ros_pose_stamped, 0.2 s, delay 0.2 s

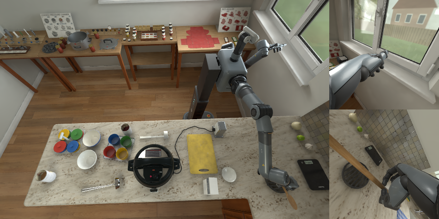R 233 -861 227, 11 -30 -95, 99 9 9, 1, tips 17 32 108, 25 54 109, 6 44 67, -13 42 60. L 508 155 391, 69 -35 -64, -55 -83 -13, 0, tips 67 -95 79, 27 -81 104, 6 -85 111, -16 -79 106. Base. Camera -486 -918 1272, -1 51 -86, 100 -1 -1
right_pose: {position: {x: 0.2326, y: -0.8606, z: 0.2267}, orientation: {x: 0.671, y: 0.723, z: -0.075, w: 0.145}}
right_gripper: {position: 0.0005}
right_thumb: {thumb_x: 0.0173, thumb_y: 0.0323, thumb_z: 0.1077}
right_index: {index_x: 0.0246, index_y: 0.0543, index_z: 0.1087}
right_middle: {middle_x: 0.0056, middle_y: 0.0444, middle_z: 0.0668}
right_ring: {ring_x: -0.0134, ring_y: 0.0415, ring_z: 0.0598}
left_pose: {position: {x: 0.5077, y: 0.1553, z: 0.3908}, orientation: {x: 0.858, y: -0.287, z: 0.421, w: 0.063}}
left_gripper: {position: 0.0000}
left_thumb: {thumb_x: 0.0668, thumb_y: -0.0948, thumb_z: 0.0794}
left_index: {index_x: 0.0273, index_y: -0.0811, index_z: 0.1045}
left_middle: {middle_x: 0.0056, middle_y: -0.0849, middle_z: 0.1110}
left_ring: {ring_x: -0.0158, ring_y: -0.0791, ring_z: 0.1057}
base: {forward: 0.0000, left: 0.0000, turn_left: 0.000}

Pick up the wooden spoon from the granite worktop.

right_pose: {position: {x: 0.2900, y: -0.7974, z: 0.1884}, orientation: {x: 0.592, y: 0.799, z: 0.024, w: 0.103}}
right_gripper: {position: 0.0001}
right_thumb: {thumb_x: 0.0182, thumb_y: 0.0373, thumb_z: 0.1057}
right_index: {index_x: 0.0246, index_y: 0.0492, index_z: 0.1057}
right_middle: {middle_x: 0.0056, middle_y: 0.0444, middle_z: 0.0660}
right_ring: {ring_x: -0.0134, ring_y: 0.0425, ring_z: 0.0578}
left_pose: {position: {x: 0.5163, y: 0.0724, z: 0.3818}, orientation: {x: 0.805, y: -0.396, z: 0.440, w: 0.034}}
left_thumb: {thumb_x: 0.0669, thumb_y: -0.0947, thumb_z: 0.0795}
left_index: {index_x: 0.0276, index_y: -0.0809, index_z: 0.1044}
left_middle: {middle_x: 0.0056, middle_y: -0.0843, middle_z: 0.1106}
left_ring: {ring_x: -0.0161, ring_y: -0.0789, ring_z: 0.1057}
